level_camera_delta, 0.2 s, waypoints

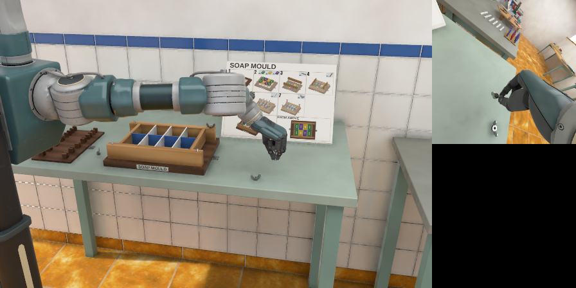R 181 595 1209, 8 100 -1, 96 -8 -26, 0, tips 15 42 124, 16 54 125, 6 44 67, -9 40 60, -21 40 54. Base. Camera 669, 0 42 91, 100 1 0

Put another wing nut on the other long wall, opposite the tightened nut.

R464455505500519500501t503524489i505476488m500500497r500500499l500501498 B500500500
